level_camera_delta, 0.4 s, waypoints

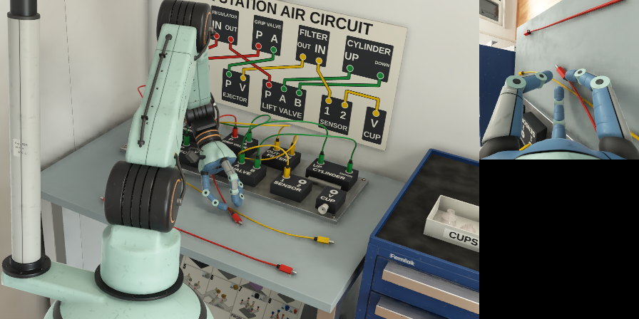R 31 895 1385, 38 61 -69, -29 79 54, 25, tips 0 -20 146, 18 10 147, -18 10 146. Base. Camera 934, 3 49 87, 100 -6 0

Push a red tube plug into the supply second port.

R512508479527498515496t500501500i498499500m502499500 B500500500
